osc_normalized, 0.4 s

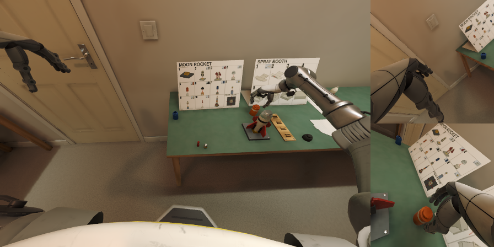R 766 -396 88, 0 -1 -100, 61 79 0, 56, tips 13 16 134, 25 87 135, 7 88 135, -11 44 71. L 469 481 383, 0 0 -100, -100 0 0, 104, tips 9 10 133, 25 -112 135, 7 -113 135, -11 -113 131. Base. Camera 132 7 592, 65 6 -76, 9 -100 0

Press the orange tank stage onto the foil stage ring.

[-0.002, 0.008, -0.195, 0.000, 0.000, 0.000, -0.06, 0.004, -0.007, 0.001, 0.002, -0.007, 0.000, 0.000, -0.007, 0.000, 0.000, -0.007, 0.000, 0.002, 0.000, -0.001, 0.000, 0.000, 0.000, -1.00, 0.000, 0.000, 0.000, 0.000, 0.000, 0.000, 0.000, 0.000, 0.000, 0.000, 0.000, 0.000, 0.000, 0.000, 0.000]
